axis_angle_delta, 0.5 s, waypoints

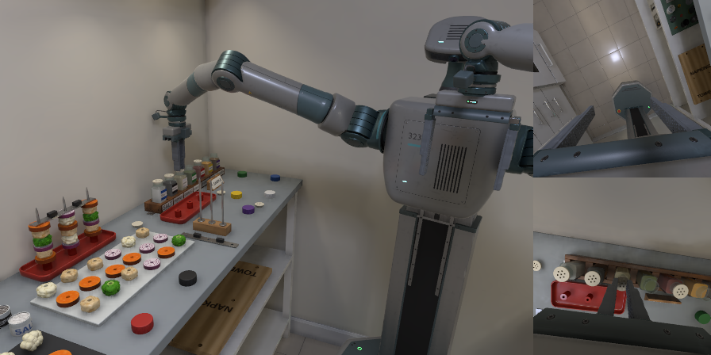R 249 -891 122, 0 -1 -100, -96 -29 1, 20. L 348 97 329, 0 0 -100, 0 -100 0, 128. Base. Camera 1161 208 563, -76 -56 -32, -60 80 2

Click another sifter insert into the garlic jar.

right position: 0.4 0.3 0.1; rotation: 0.96 -0.07 -0.27 0.6
left position: 0.1 -0.1 0.0; rotation: 0.77 0.63 -0.03 0.1
base: 0.0 0.0 0.0
